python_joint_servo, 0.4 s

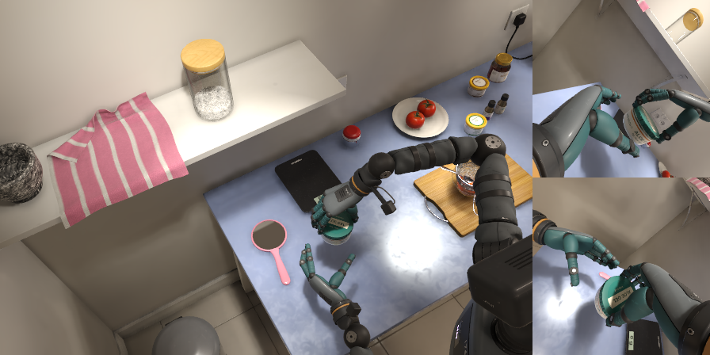R joints -36 99 40 113 100 -53 -2, 422 -279 235, -1 0 -100, 86 51 -1, 84, tips 14 0 126, 23 98 126, 4 99 125, -13 95 121, -28 94 107. L joints 29 10 -64 97 -26 -17 146, 426 -204 204, 3 -100 0, -100 -3 0, 96, tips 15 12 123, 21 -106 124, 4 -106 125, -13 -107 122, -28 -104 102. Torso joints 713. Camera 336 375 1351, 23 -54 -81, -95 -29 -7
right.servo_j([-0.634, 1.728, 0.697, 1.979, 1.737, -0.931, -0.041])
right.gripper.move(0.084)
right.move_thumb(0.014, 0.000, 0.126)
right.move_index(0.023, 0.098, 0.126)
right.move_middle(0.004, 0.099, 0.125)
right.move_ring(-0.013, 0.095, 0.121)
right.move_little(-0.028, 0.094, 0.107)
left.servo_j([0.509, 0.183, -1.114, 1.687, -0.449, -0.304, 2.542])
left.gripper.move(0.096)
left.move_thumb(0.015, 0.012, 0.123)
left.move_index(0.021, -0.106, 0.124)
left.move_middle(0.004, -0.106, 0.125)
left.move_ring(-0.013, -0.107, 0.122)
left.move_little(-0.028, -0.104, 0.102)
torso.move(0.713)

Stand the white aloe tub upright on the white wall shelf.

right.servo_j([-0.633, 1.731, 0.698, 1.979, 1.737, -0.931, -0.038])
right.gripper.move(0.069)
right.move_thumb(0.014, 0.051, 0.120)
right.move_index(0.021, 0.069, 0.127)
right.move_middle(0.005, 0.084, 0.125)
right.move_ring(-0.012, 0.088, 0.122)
right.move_little(-0.028, 0.095, 0.107)
left.servo_j([0.529, -0.019, -1.131, 1.496, -0.558, -0.310, 2.583])
